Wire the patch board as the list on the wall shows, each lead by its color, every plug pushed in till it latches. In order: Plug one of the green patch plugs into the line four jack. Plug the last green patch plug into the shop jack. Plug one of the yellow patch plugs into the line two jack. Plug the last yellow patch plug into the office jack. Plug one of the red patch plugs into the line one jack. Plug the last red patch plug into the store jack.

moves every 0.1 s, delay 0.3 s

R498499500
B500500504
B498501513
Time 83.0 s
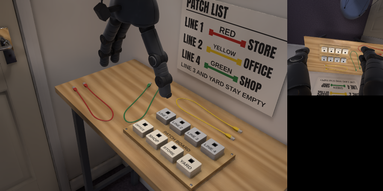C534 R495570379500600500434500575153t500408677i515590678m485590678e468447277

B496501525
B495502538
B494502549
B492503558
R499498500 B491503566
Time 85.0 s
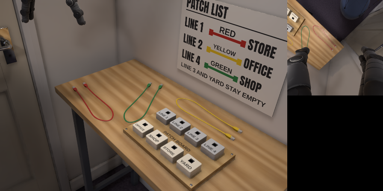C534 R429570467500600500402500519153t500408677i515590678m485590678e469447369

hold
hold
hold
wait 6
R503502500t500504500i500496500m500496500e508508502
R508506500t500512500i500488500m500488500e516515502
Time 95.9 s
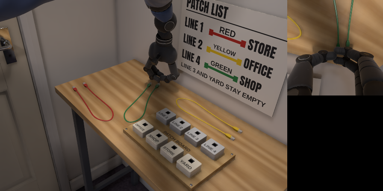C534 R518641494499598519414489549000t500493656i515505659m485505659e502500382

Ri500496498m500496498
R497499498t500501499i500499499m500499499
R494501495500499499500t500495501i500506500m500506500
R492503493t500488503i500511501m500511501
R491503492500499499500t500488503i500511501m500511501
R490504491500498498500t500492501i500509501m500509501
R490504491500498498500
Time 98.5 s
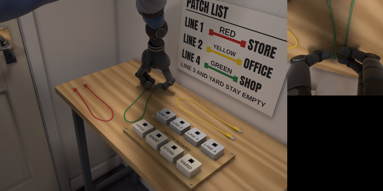C534 R513647489501598518411493546016t500481658i515519660m485518660e503501380

R500501502
R500501502
R500501502
R499501501
R499501501
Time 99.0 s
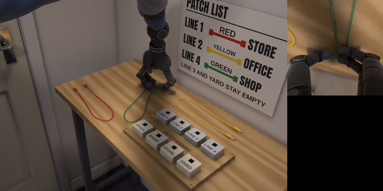C534 R514648491501598518411493545016t500481658i515519660m485518660e502502382

R499500501
R499500501
R499498499
Ri500501501
Ri500501501
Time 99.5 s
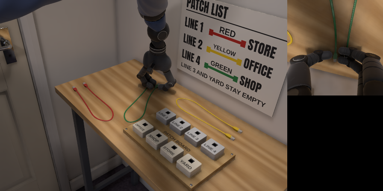C534 R514649492501598518411493545015t500481658i515518659m485518660e502502384

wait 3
R499498499i500501502
R500497499
R502497498
R503498497
R505499496
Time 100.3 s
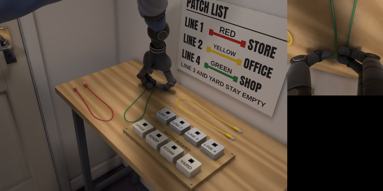C534 R514649491501598518411493545016t500480659i515519661m485518660e502502383

R507499495
R508499495i500500499
R507499495
R506499495
R505498496
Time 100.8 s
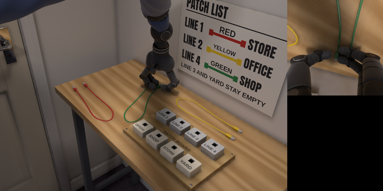C534 R518649489501598518411492545016t500480659i515519661m485518660e503503381

R501498498
R496498500
hold
R498498500
hold
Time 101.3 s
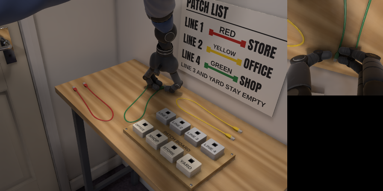C534 R519649489501598518411492545016t500480659i515519660m485518660e503503380

hold
hold
R499496499500502499500
R499494500500505499500
R498493500500508500500
R499494501500510500500
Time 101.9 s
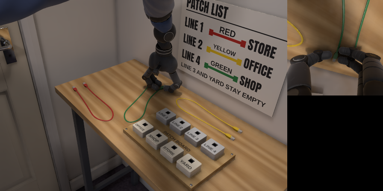C534 R519649489502598518412493546016t500480659i515519660m485518660e503503380

R500496502500511499500
R500497503499511499500
R500498504499511500500
R501499504500511500500
R501499504500509500500
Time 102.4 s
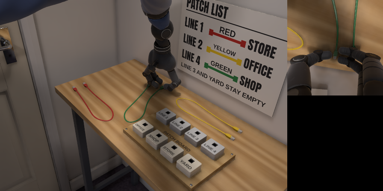C534 R519647490506598517422494562016t500480659i515519660m485518660e503503382

R500498504500507500500
R500498502500504499500
R500498500500502499500
hold
hold
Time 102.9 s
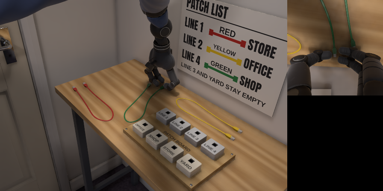C534 R520648492508598516432494573016t500480659i515519660m485518660e502503385

hold
R499499499
R499500500
R499500500
R500500500
R500500500
R500500500
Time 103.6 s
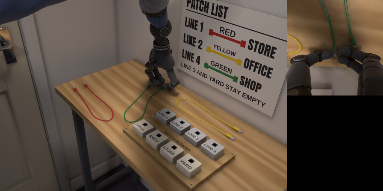C534 R521648493508598515433494574016t500480659i515519660m485518660e502504386

R499500500
R499500500
R500500500
R500500500
R499501500
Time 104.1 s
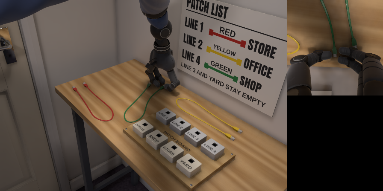C534 R521649493508598515433494574016t500480659i515519660m485518660e502504387

R499498499i500500501
hold
hold
hold
hold
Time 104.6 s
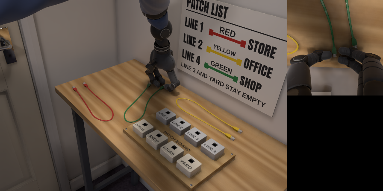C534 R521649493508598515433494574016t500480658i515519660m485518660e502504387

hold
R498498498501500501500
R498498497i500500501
R498498497501500501500
R498499498
R498499498
hold
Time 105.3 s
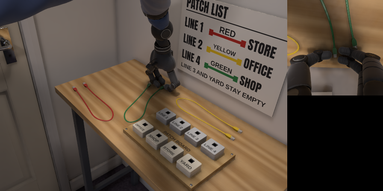C534 R521649493507598517433492574016t500480658i515518660m485518660e503505385

R499500499
hold
Ri500501501
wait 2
Rt500505500i500496501m500495500
hold
Ri500495500m500495500
Rt500504500i500495500m500495500
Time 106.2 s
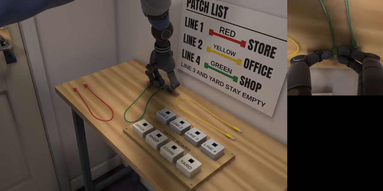C534 R521649492506598517433492574014t500481659i515518660m485518660e503505384

Ri500495500m500495500
Rt500499500i500501501m500499500
Rt500501498i500499499m500498498
Rt500503497i500498498m500496497
Rt500502498i500499499m500498498
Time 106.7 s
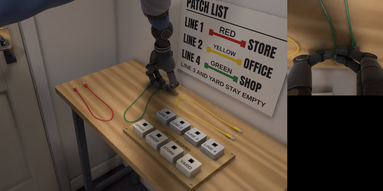C534 R521649492506598517433492574006t500485659i515513660m485513661e503505384

Rt500502499i500498500m500498499
Rt500503499
hold
Rm500497499
hold
R499498499
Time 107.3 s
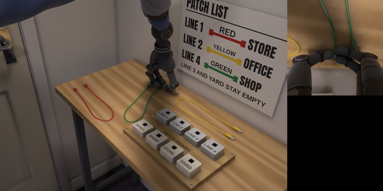C534 R521649492506598517433492574005t500485658i515513659m485512660e503505384

hold
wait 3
R499498499
R499497499
Ri500496499m500497498
R499496500
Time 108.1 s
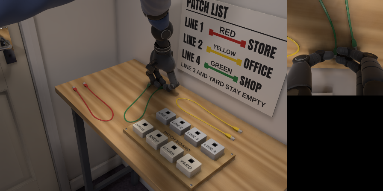C534 R521649492506598517433492574005t500486658i515513660m485512660e503505384

R499495500
R499495499t500505498i500495498m500496498
R499495499
R499495499
R499495499t500507497i500494497m500495498
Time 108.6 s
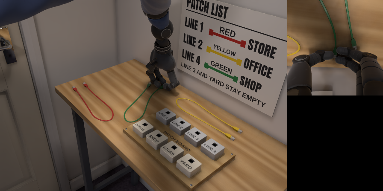C534 R521648492507598517433492574004t500485659i515513660m485512660e503505384

R499495499
hold
hold
hold
hold
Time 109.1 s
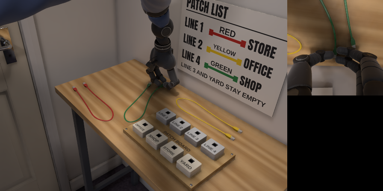C534 R521647492507598517433492574004t500486659i515513660m485512661e503504383

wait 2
R499491496
R500484492
R501476488
R501471485499500500500
R502468478498500501500
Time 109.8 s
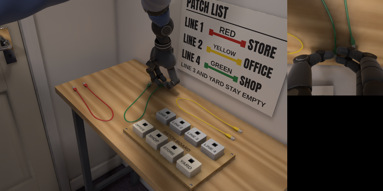C534 R521644491507598517433492574004t500486659i515513660m485512661e503502381

R503468471498500501500t500506496
R504473462498501501500
R505481455497501501500
R506489451496501501500
R505494452496500502500
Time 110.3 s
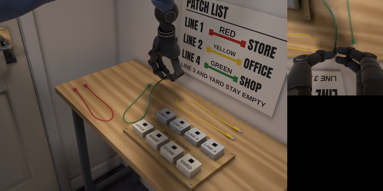C534 R523628477506599515433493574004t500486659i515513660m485512661e505497363

R504497457496500502500
R505498460496501501500e507517469
R504499462e505515472
R503500462497501501500e498495479
R503498462496501501500e489470489
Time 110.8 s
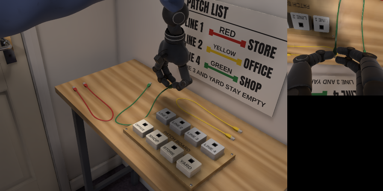C534 R527625452504599510434495575004t500486659i515513660m485511661e509503340

R505497459e486465489
R505497455497501501500e489477481
R506498453497501501500e492487476
R506499454497500501500
R506499456497500501500
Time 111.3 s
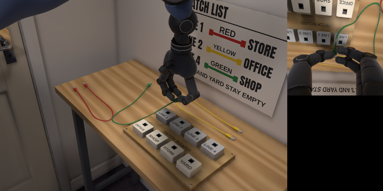C534 R530625430503600506436497576004t500486659i515513660m485511660e504492328

R505499458497501501500
R505500458
R506501458498500501500
R507506461498500501500
R509511466
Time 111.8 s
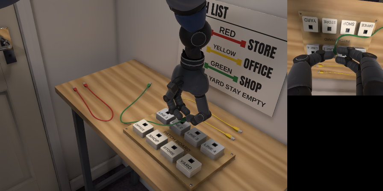C534 R533626405501600502437499577004t500486659i515513660m485511661e498485314

R509515477
R509517487
R506515495
R504510497i500494496m500496498
R501504498
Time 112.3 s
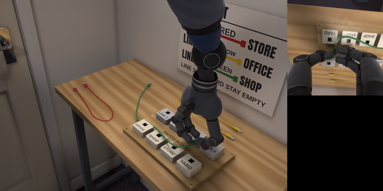C534 R539634390500600500437500577004t500486659i515513660m485511660e497485309

hold
hold
hold
hold
hold
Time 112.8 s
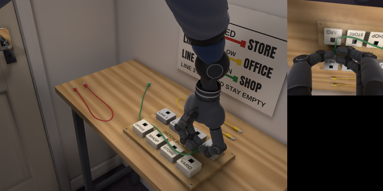C534 R540636390500600500437500577004t500486659i515513660m485512661e498486309

hold
R499498499
hold
hold
hold
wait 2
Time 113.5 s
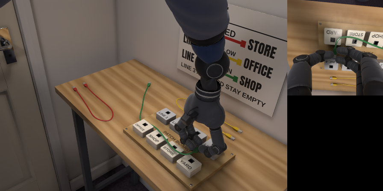C534 R540636390500600500437500577004t500486659i515513660m485511661e498486309

R500499500
R502501500
R504502499
R504501499
R503501499
R503501499
R503502499
R503502500
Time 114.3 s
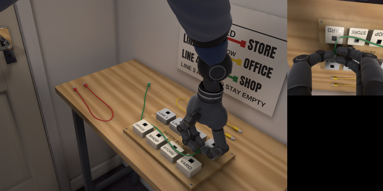C534 R542638390500600500437500577004t500486659i515513660m485511661e499488310

R502501500
R500500499
R499500499
R499500499
R499501499m500497499
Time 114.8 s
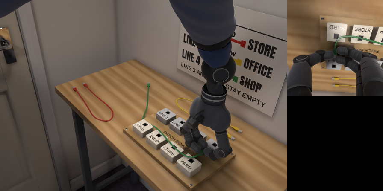C534 R544640390500600500437500577004t500486659i515513660m485511661e500489311

R499498499
hold
hold
hold
hold
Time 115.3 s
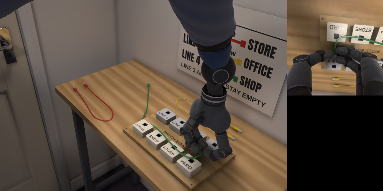C534 R544640390500600500437500577004t500485659i515513660m485511660e500489311

hold
hold
hold
R499498500
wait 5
Rt500507495i500494497
hold
hold
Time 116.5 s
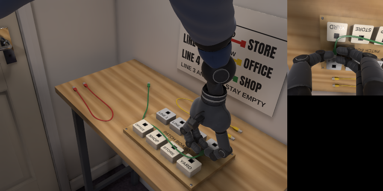C534 R544640390500600500437500577004t500485659i515513660m485511661e500489311

hold
R499499500
R500499500
hold
R499498500
